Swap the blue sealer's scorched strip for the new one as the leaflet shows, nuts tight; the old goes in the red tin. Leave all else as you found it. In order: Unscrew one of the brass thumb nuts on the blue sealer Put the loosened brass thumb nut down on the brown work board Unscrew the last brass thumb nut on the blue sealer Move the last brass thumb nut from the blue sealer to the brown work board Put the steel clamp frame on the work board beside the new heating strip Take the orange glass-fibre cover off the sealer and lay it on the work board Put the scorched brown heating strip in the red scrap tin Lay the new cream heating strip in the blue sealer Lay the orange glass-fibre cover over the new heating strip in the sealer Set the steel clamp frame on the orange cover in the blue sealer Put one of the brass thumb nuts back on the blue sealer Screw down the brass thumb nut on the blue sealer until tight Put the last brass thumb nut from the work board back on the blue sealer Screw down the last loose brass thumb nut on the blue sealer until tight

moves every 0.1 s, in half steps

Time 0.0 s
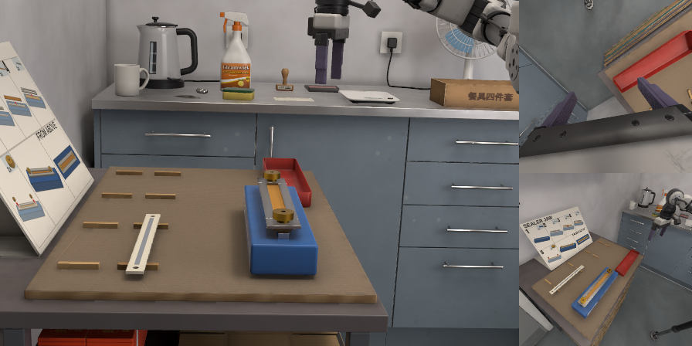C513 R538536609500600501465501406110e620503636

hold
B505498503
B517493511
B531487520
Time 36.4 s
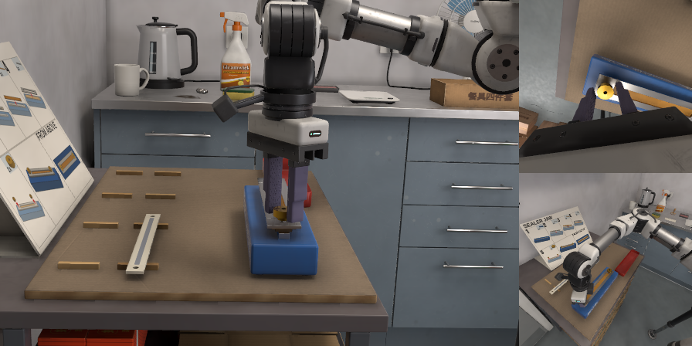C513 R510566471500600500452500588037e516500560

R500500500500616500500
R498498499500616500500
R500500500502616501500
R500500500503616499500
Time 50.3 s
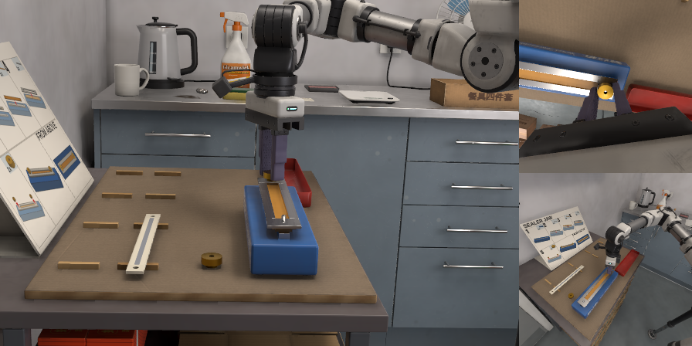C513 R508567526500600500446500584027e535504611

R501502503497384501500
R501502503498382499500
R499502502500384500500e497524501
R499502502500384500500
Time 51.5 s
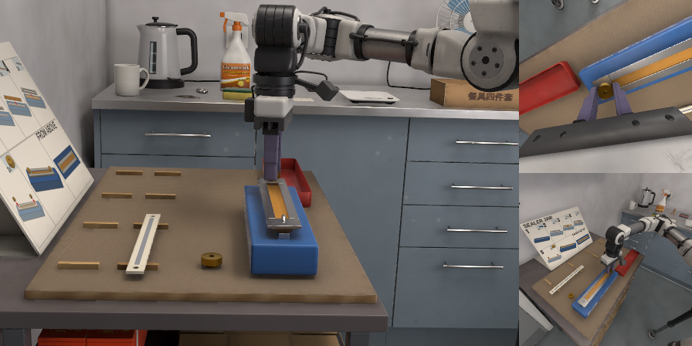C513 R508567526500600500494500400027e533515612

R499502502497384501500
R500502500497384501500
R500502500500390500515
R500502500500430500510
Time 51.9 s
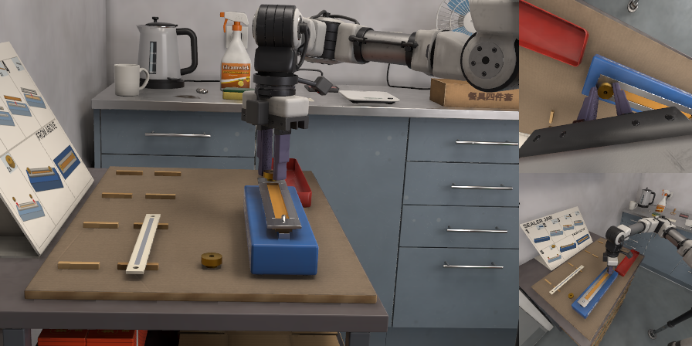C513 R508567526500600501567500426027e533517612

R500502500500472500500
hold
hold
hold
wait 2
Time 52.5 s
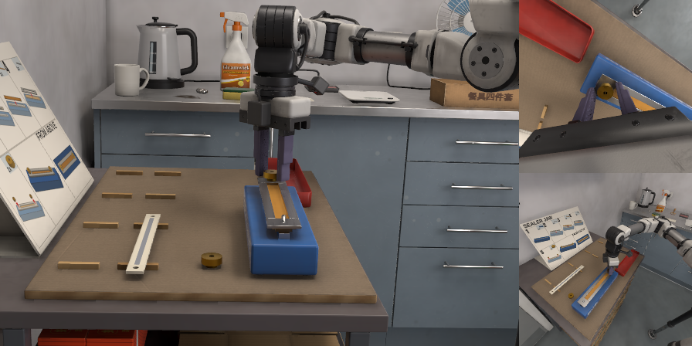C513 R508567526500600500571500429037e533517612

R499500502500546500500
R499500502500594500500e502496501
R500500500500616500500
R501498498500616500500
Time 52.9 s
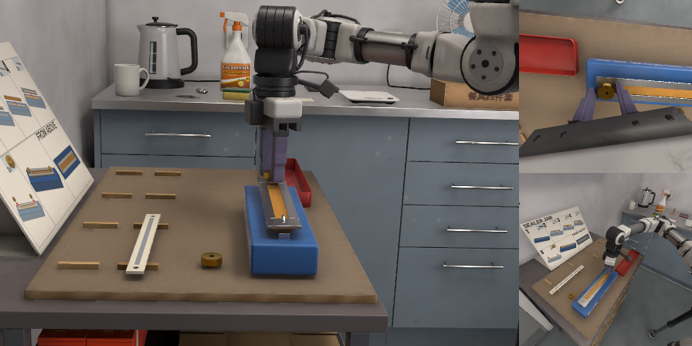C513 R508567527500600500525500403037e534516612

R500498500500616500500
R500500500500616500500
R500500500500616500500e501494503
R500500500500616500500
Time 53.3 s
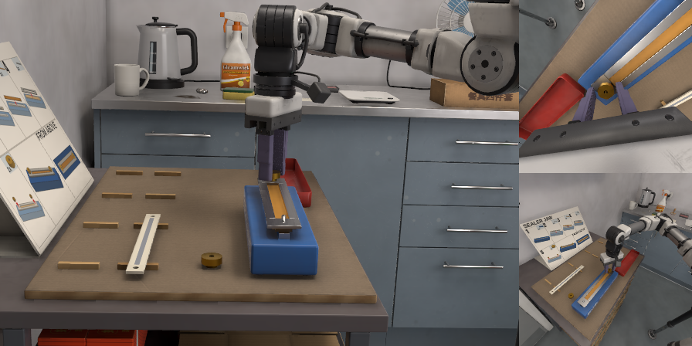C513 R508567527500600500454500411037e534513612

R500502500500616500500
R500502500500616500500
R500500500500616500500
R500498500500616500500
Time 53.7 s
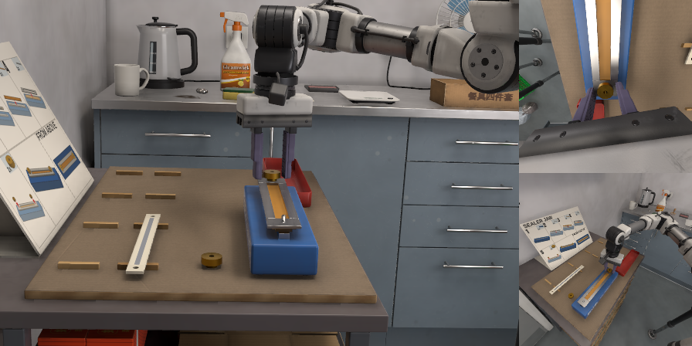C513 R508567527500600500401500485037e534510612

R500498500500616500500
R500500500500616500500
R500502500500616500500
R500500500501616498500
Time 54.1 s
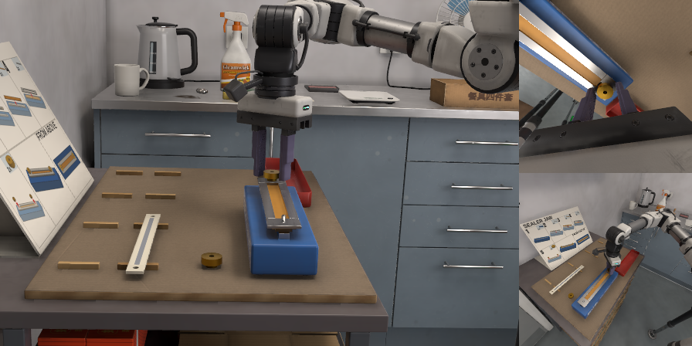C513 R508567527500600500423500563037e535506612

R500498500500616500500e503484499
R500500500500616500500
R500500500500616500500
R500500500500616500500
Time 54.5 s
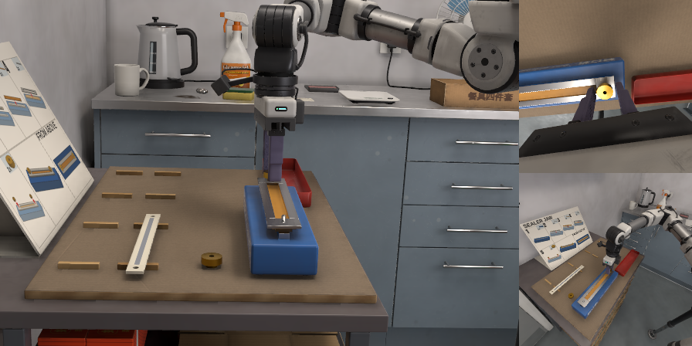C513 R508567527500600500495500600037e536502612

R500500500501616498500
R500500500501616498500
R500500500500616500500
R501500498500616500500e504476495
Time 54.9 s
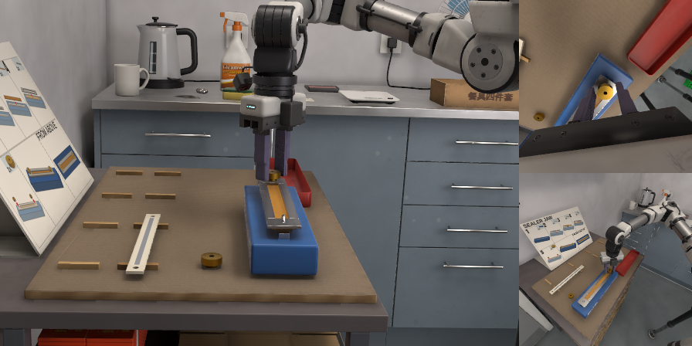C513 R508567527500600500563500577037e537496611

R500498500500616500500
R500500500501608498500
R500500500501570498500
R500500500500528500500
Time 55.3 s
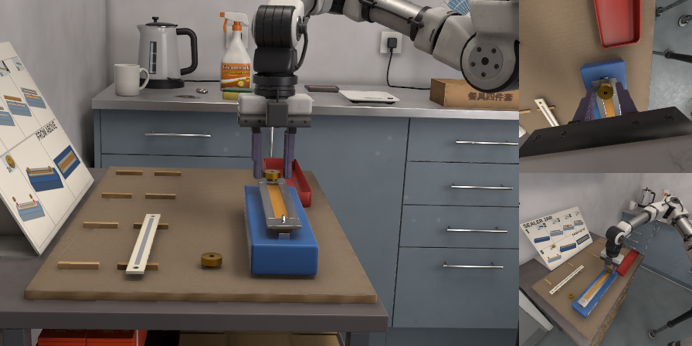C513 R508567526500600500600500510037e537491609

hold
R500500500500500500484
hold
hold
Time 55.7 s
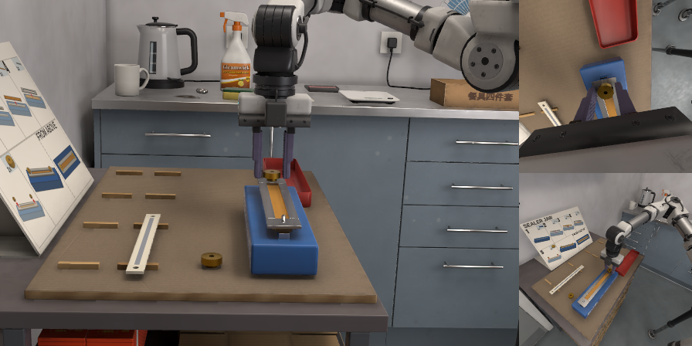C513 R508567526500600500600500504028e538491609

hold
hold
R500500500500500500491
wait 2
R500500500500452500500
R500500500500406500500
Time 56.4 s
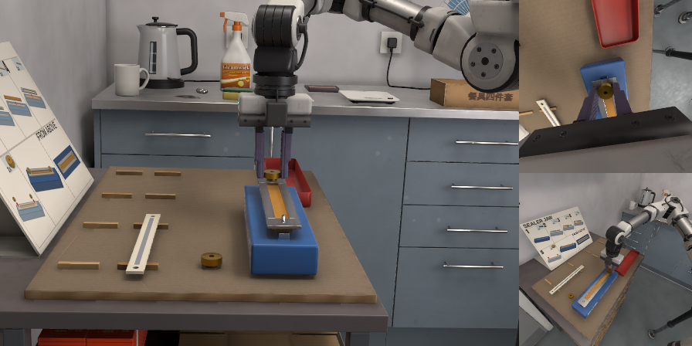C513 R508567526500600500599500516027e537491609

R500500500500386500500e493534508
R500500500499384502500
R500500500499384502500
R500500500500384500500
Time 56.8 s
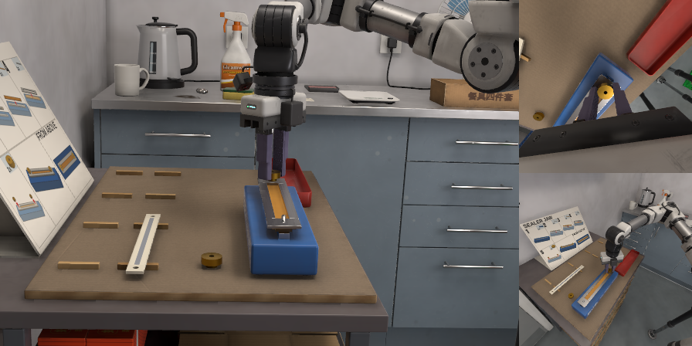C513 R508567526500600500555500584027e536498611

R500500500498384499500
R500500500498384499500
R500500500497384501500e498528506
R500500500497384501500
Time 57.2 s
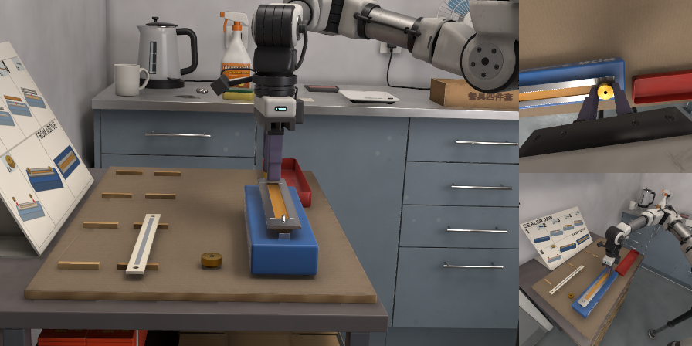C513 R508567526500600501474500597027e535503611

R500500500498384499500
R502500501498384499500
R502500501498384499500e498530506
R499500502498384499500
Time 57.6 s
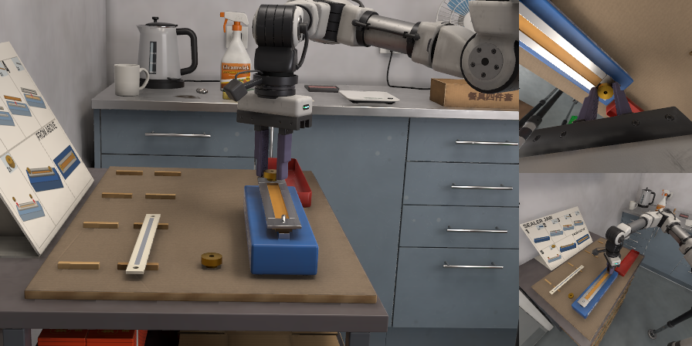C513 R508567526500600500411500546027e535507612

R499500502498382499500
R499500502500384500500
R499500502500384500500
R499500502500384500500
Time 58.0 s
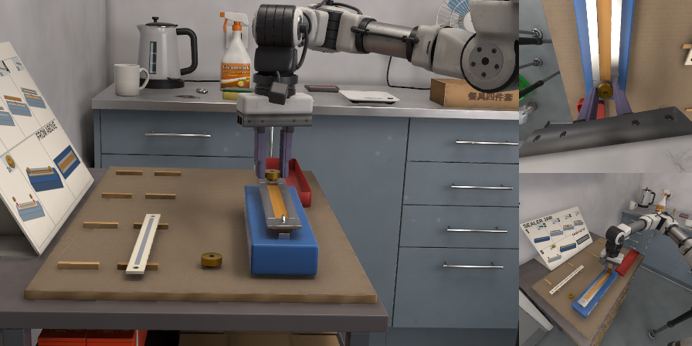C513 R508567526500600500403500475027e534511612

R499500502500384500500
R499500502500384500500
R499500502500384500500e498518499
R499502502500384500500
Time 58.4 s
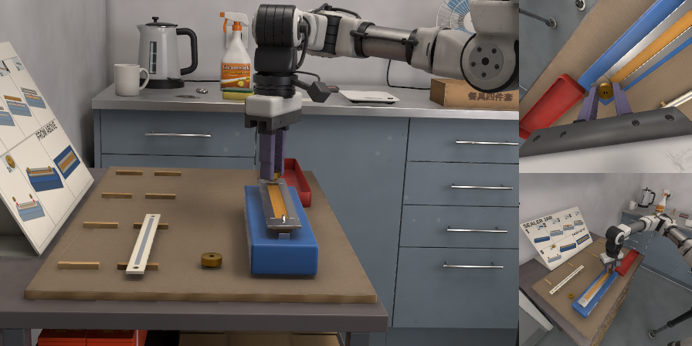C513 R508567526500600500454500411027e534514612

R499502502498384499500
R499502502498384499500
R500502500497384501500
R500502500499390502515
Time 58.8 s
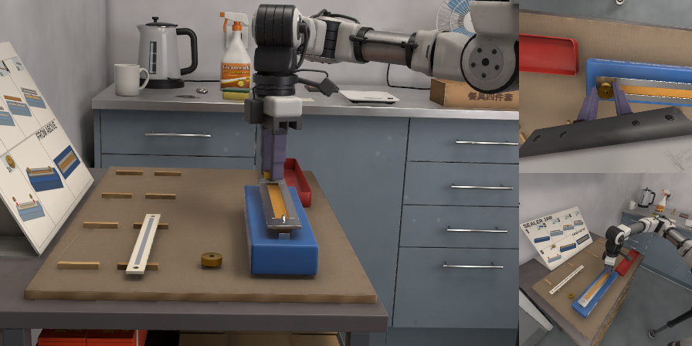C513 R508567526500600500545500411027e533517612

R500500500500430500510
R500500500500472500500
hold
hold
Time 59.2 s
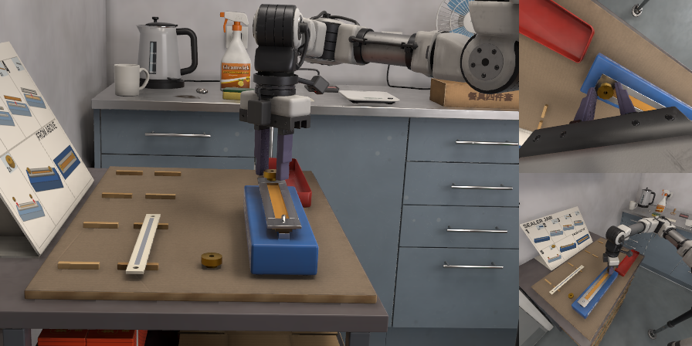C513 R508567526500600500571500429034e533517612

hold
hold
hold
R499500502500546500500e501502503
R499500502501594498500
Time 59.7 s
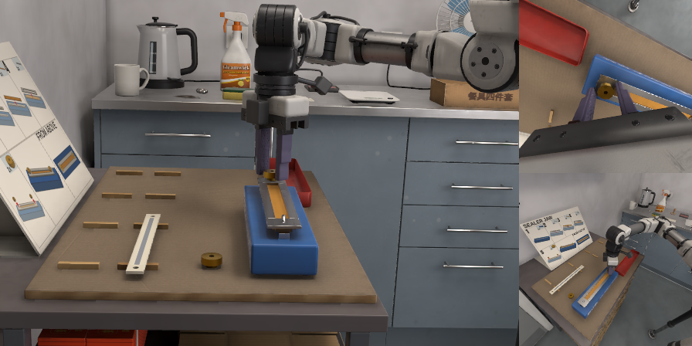C513 R508567527500600500554500416037e533518612

R500500500501616498500
R501500498500616500500
R500500500500616500500
R500500500500616500500
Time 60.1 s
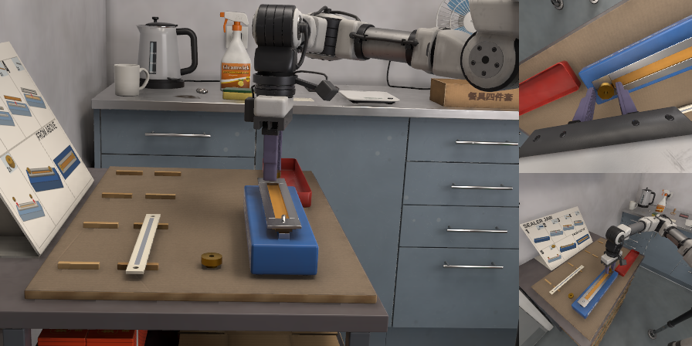C513 R508567527500600500473500404037e534515612

R500500500500616500500
R500500500500616500500
R500500500500616500500
R500500500501616498500e501490498
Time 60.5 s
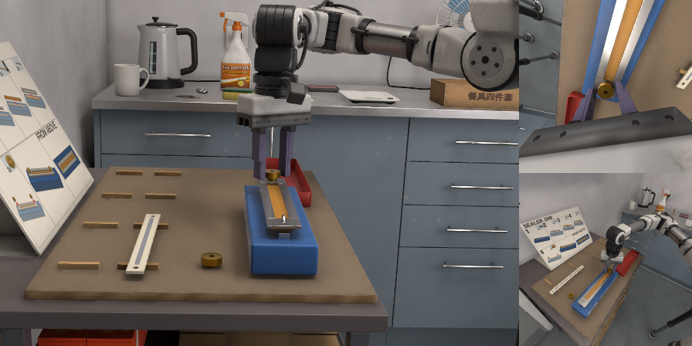C513 R508567527500600500411500455037e534512612

R500500500501616498500
R500500500500616500500
R500498500502616501500
R500500500502616501500
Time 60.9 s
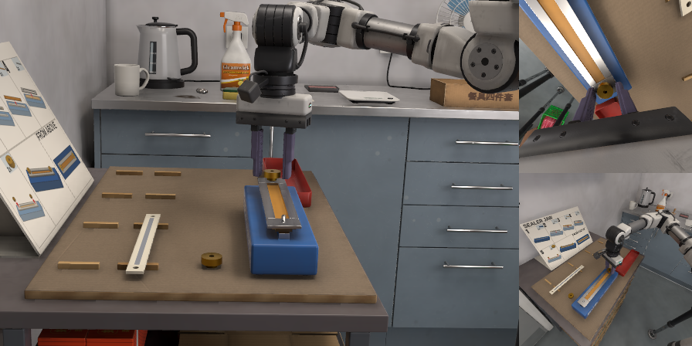C513 R508567527500600500404500527037e535508612

R500500500500616500500
R500500500500616500500e504484501
R500500500500616500500
R501500498500616500500
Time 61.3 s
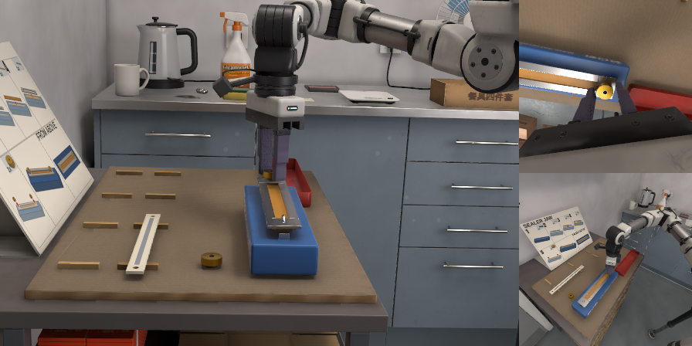C513 R508567526500600500465500594037e535504612

R500500500500616500500
R500500500500616500500
R500500500501616498500
R500500500501616498500e503480497
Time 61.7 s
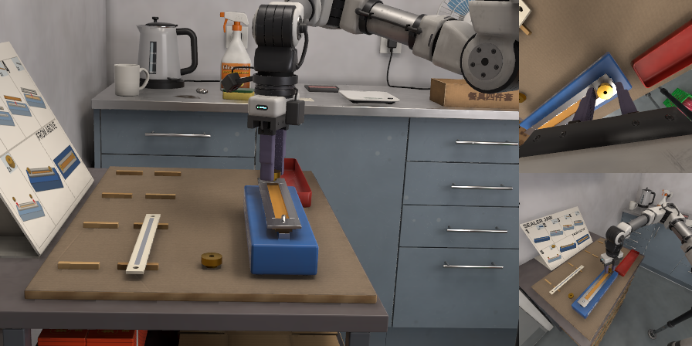C513 R508567526500600500536500593037e536499611

R500500500500616500500
R500500500500616500500
R500498500501616498500
R500498500501610498500
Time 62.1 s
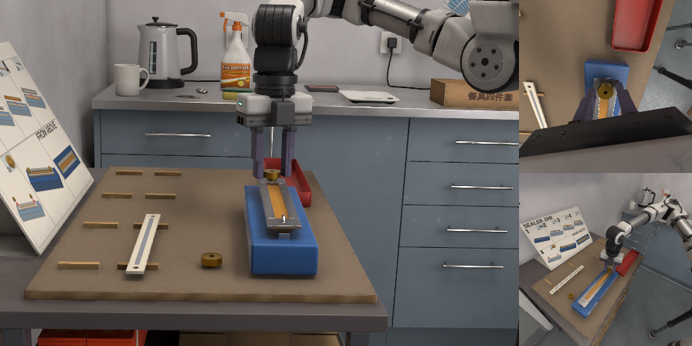C513 R508567526500600500597500526037e537493610

R500500500502570501500
R500500500500526500500
R500500500500504500500
R500500500500500500485
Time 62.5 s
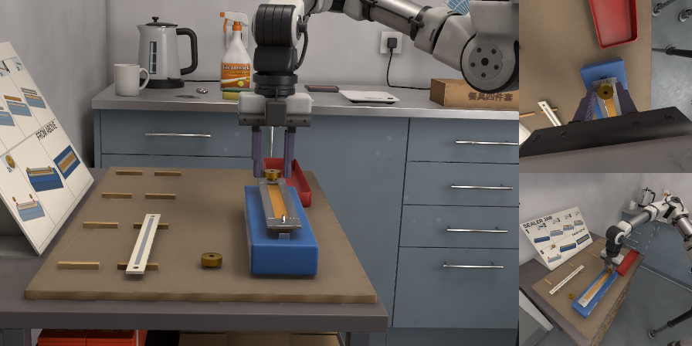C513 R508567527500600500600500504037e538490609

R500500500
hold
hold
hold
hold
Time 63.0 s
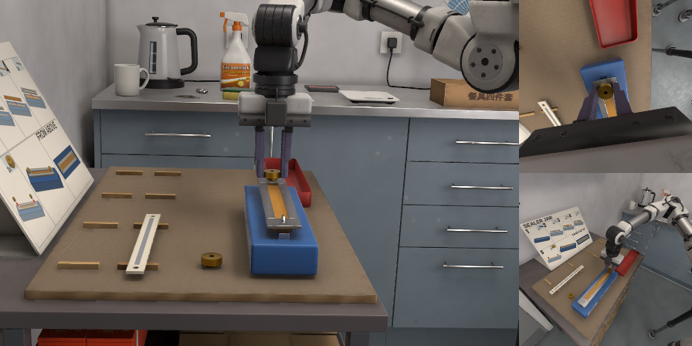C513 R508567526500600500600500505027e538490609

R500500500500500500491
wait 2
R500500500500454500500e496518505
R500500500500408500500
R500500500500386500500
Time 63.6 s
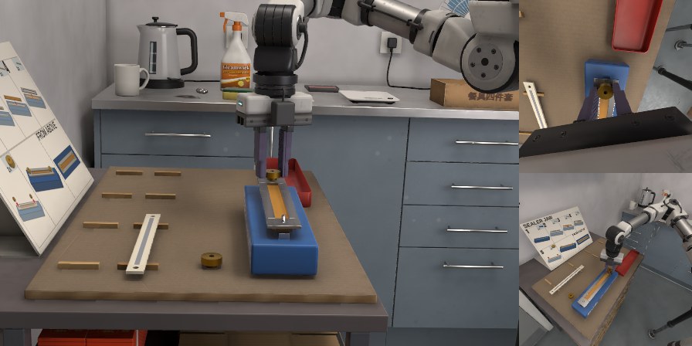C513 R508567526500600500589500545027e537493610

R500500500498384499500
R500500500498382499500
R500500500500384500500e495532509
R500500500499384502500
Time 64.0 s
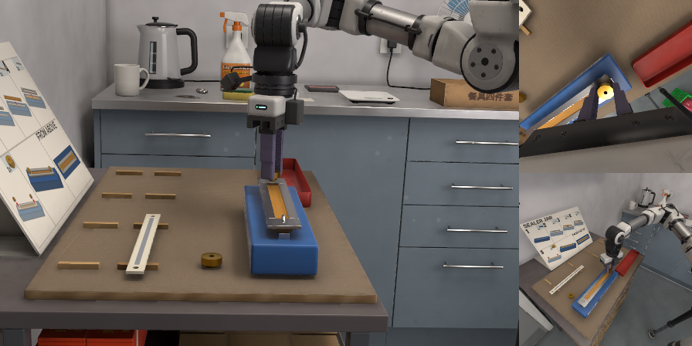C513 R508567526500600500526499596027e536499611

R502500501497384501500
R502500501498384499500
R502500501500384500500
R502500501500384500500
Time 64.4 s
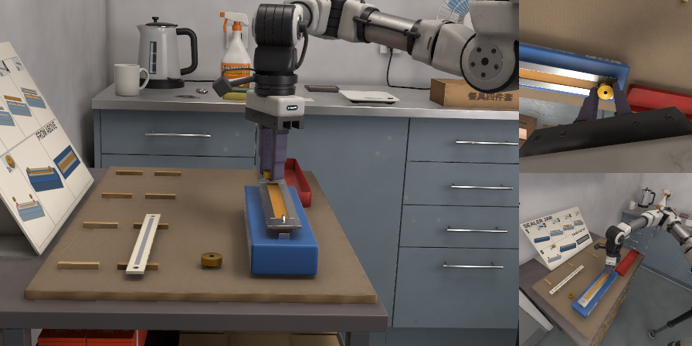C513 R508567526500600500446500584026e535504612

R502500501500384500500
R499500502498384499500e497526501
R499500502498382499500
R499500502500384500500
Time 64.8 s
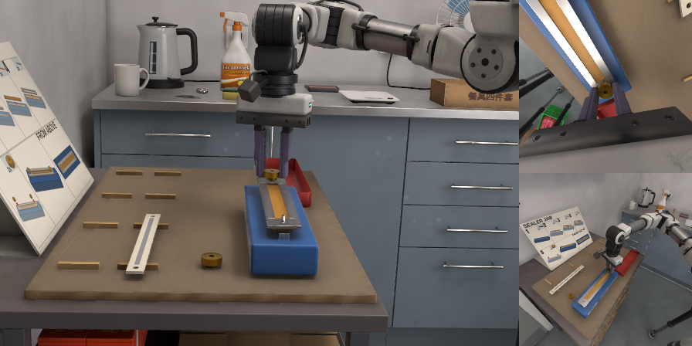C513 R508567526500600500401500516026e534509612

R500502500500384500500
R500502500500384500504
R500502500500384500500
R500502500498384499500e499524504
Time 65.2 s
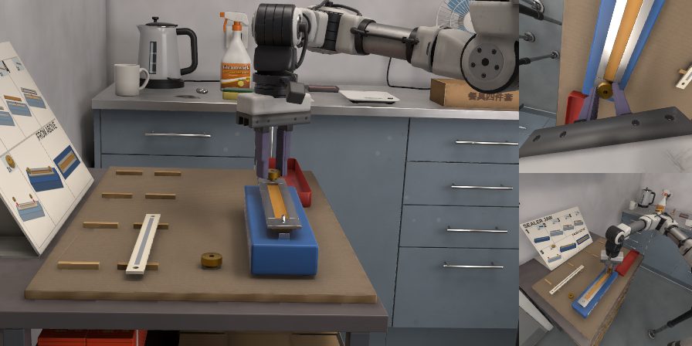C513 R508566526500600501422501438025e534512612

R500502500498382499500
R500502500497382501500
R502502501497384501500
R502502501500384500500
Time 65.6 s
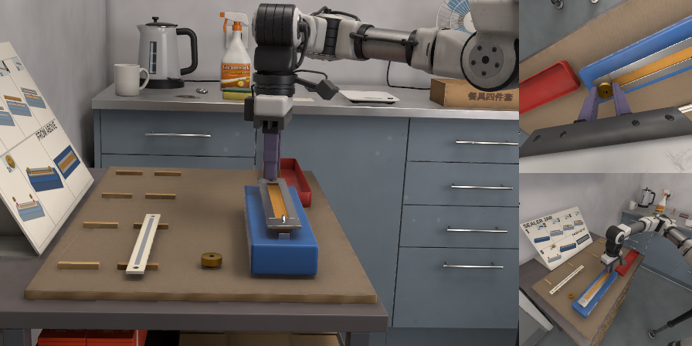C513 R508566526500600500484500401025e534515612

R502502501500384500500e499518502
R502502501500384500500
R502502501500392500515
R502502501500430500512
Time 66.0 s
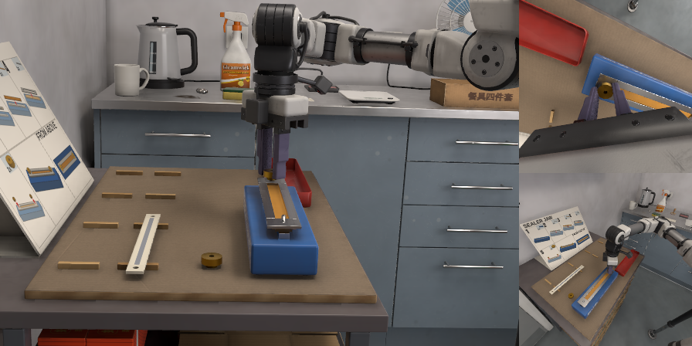C513 R508566526500600500567500425025e533518612

R501500503500472500500
hold
hold
hold
hold
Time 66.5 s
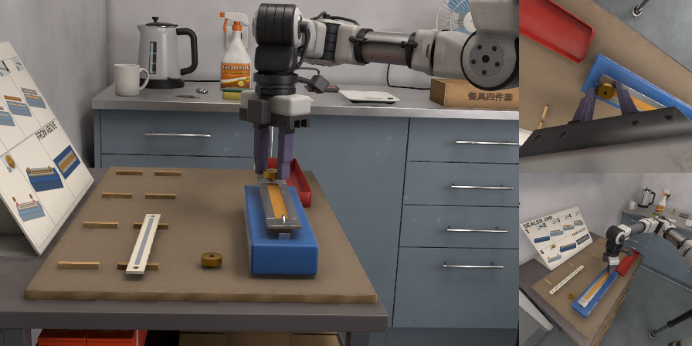C513 R508566527500600500570500429037e533518612

hold
R501500498500546500500
R501500498500594500500
R500500500500614500500
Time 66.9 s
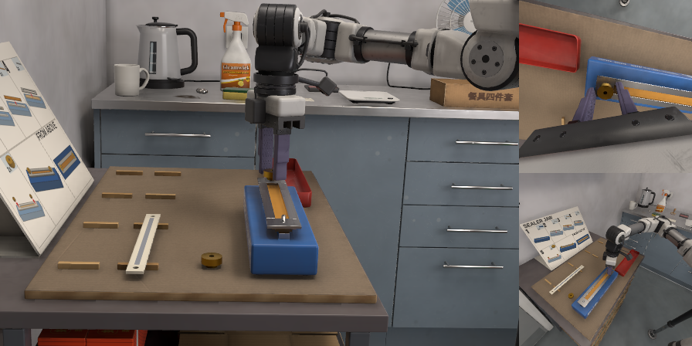C513 R508566526500600500535500406037e533517612

R499500502500616500500
R500500500500616500500
R500500500501616498500
R500500500501616498500e500496500
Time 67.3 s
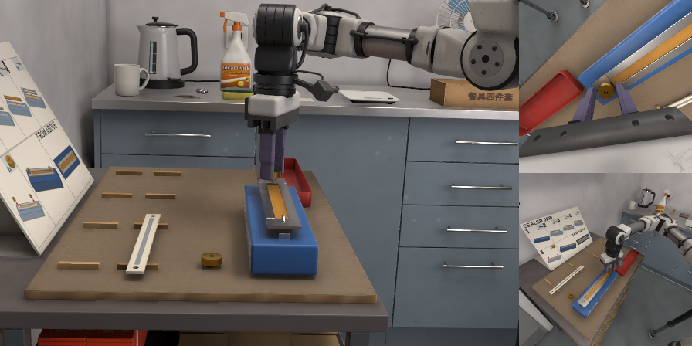C513 R508566527500600500454500411037e534514612

R500500500500616500500
R500500500500616500500
R500500500500616500500
R500500500500616500500
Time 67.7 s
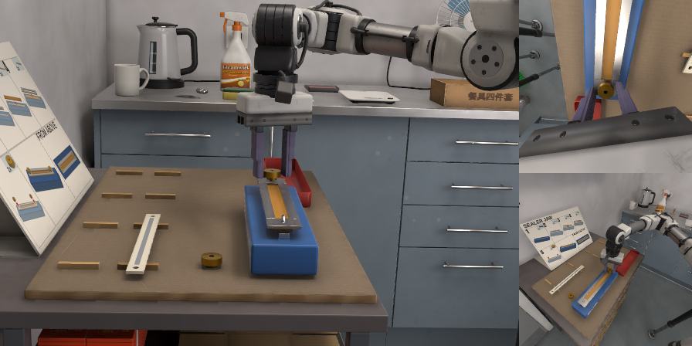C513 R508567526500600500403500475037e534512612

R500500500500616500500
R500500500500616500500
R500500500501616498500
R500500500501616498500e501486498
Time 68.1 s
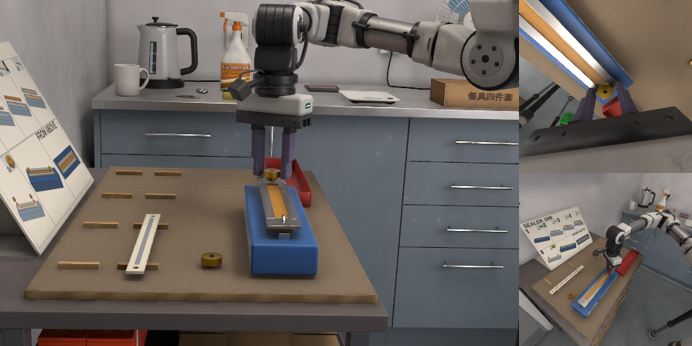C513 R508567527500600500416500555037e535508612

R498500499502616501500
R500500500502616501500
R500500500500616500500
R500500500500616500500
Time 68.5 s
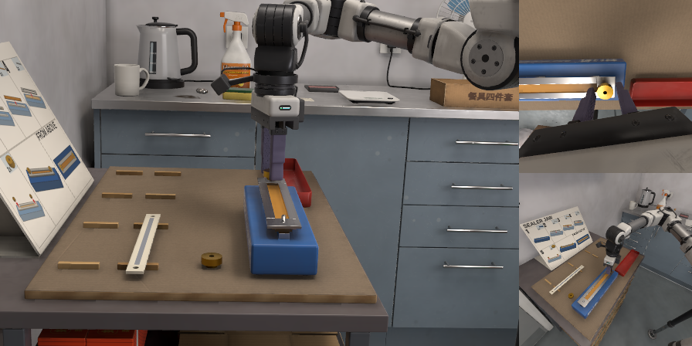C513 R508567527500600500475500597037e535504612

R500500500500616500500
R500498500500616500500e503482497
R500498500501616498500
R500500500501616498500
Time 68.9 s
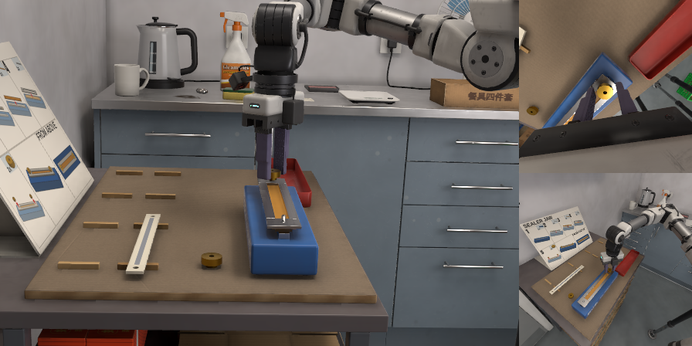C513 R508566527500600500563500577037e536500611

R500500500500618500500
R500500500502616501500
R500500500500608500500e504478495
R500500500500570500500
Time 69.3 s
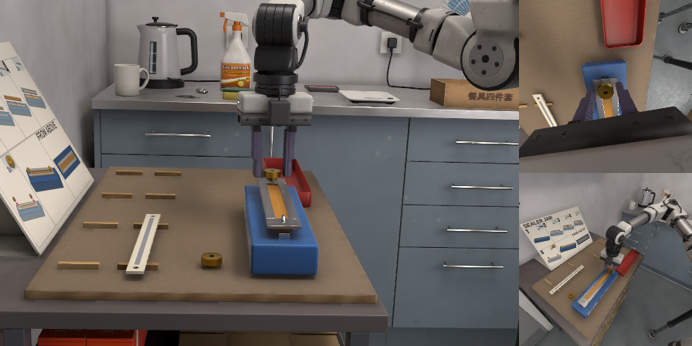C513 R508567526500600500600500510037e537494610

hold
R500500500500504500500
R500500500500500500484
hold
hold
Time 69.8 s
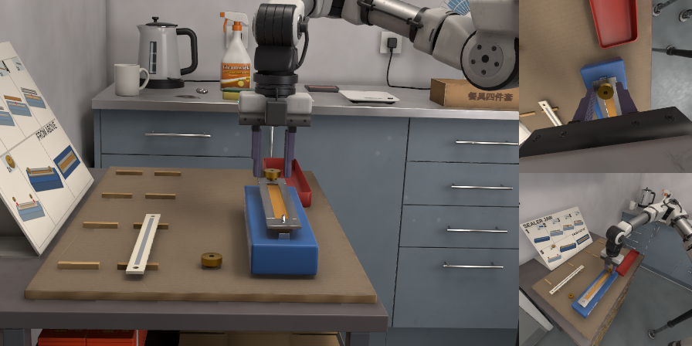C513 R508567527500600500600500505037e537493610

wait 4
R500500500500500500494
hold
hold
R500500500500454500500
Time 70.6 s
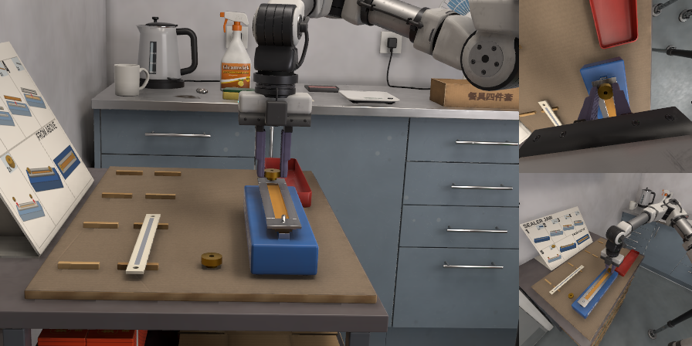C513 R508567527500600500600500505025e537493610

R500500500500408500500
R500500500500386500500
R500500500500384500500e494530504
R500500500500382500500
